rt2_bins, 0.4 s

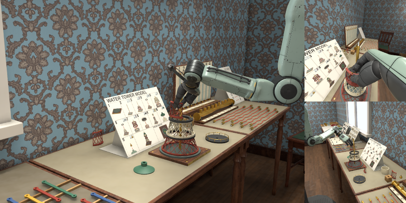R 554 43 1017, 54 -1 -84, 7 -100 6, 0, tips 19 46 148, 30 63 150, 8 63 149, -14 52 68. Base. Camera -189 1255 1348, 57 -79 -22, -81 -59 1

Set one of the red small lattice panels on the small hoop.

0 129 125 128 128 128 128 255 128 128 128 128 128 128 128 128 128 128 128 128 128 128 128
